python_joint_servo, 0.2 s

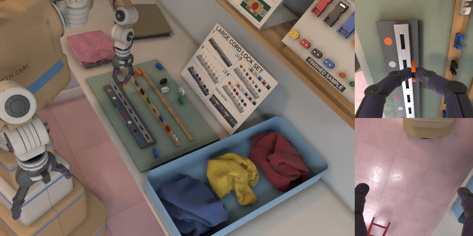R joints 121 11 -102 91 -84 29 78, 388 -130 350, 0 0 -100, 0 100 0, 126, tips 0 -74 146, 0 74 147. L joints 79 124 -129 130 -39 -18 -29, 56 482 85, 11 -6 -99, 34 94 -2, 0, tips 0 8 145, 0 -7 146. Torso joints 558. Base. Camera 812 -316 1153, -33 57 -75, 77 63 14
right.servo_j([2.107, 0.198, -1.785, 1.588, -1.460, 0.515, 1.364])
right.gripper.move(0.126)
right.move_thumb(0.000, -0.074, 0.146)
right.move_index(0.000, 0.074, 0.147)
left.servo_j([1.370, 2.169, -2.254, 2.263, -0.674, -0.322, -0.502])
left.gripper.move(0.000)
left.move_thumb(0.000, 0.008, 0.145)
left.move_index(0.000, -0.007, 0.146)
torso.move(0.558)
base.move(0.000, 0.000, 0.000)

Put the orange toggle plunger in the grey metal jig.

right.servo_j([2.106, 0.195, -1.787, 1.585, -1.459, 0.513, 1.363])
left.servo_j([1.380, 2.290, -2.372, 2.244, -0.573, -0.305, -0.687])
left.move_thumb(0.000, 0.001, 0.142)
left.move_index(0.000, 0.004, 0.141)
